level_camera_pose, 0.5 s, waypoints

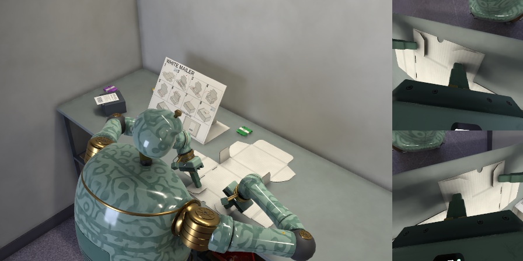R 118 1211 1130, -36 86 35, -63 -50 59, 0. L 2 1210 1247, 35 87 -35, -62 50 61, 0. Base. Camera 2053, 0 60 80, 100 1 0
R529803533464586535437450559000 L501803562535587465438550561000 B500500500

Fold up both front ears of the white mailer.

R531786532465587535437451560015 L499785563532589467439546565019
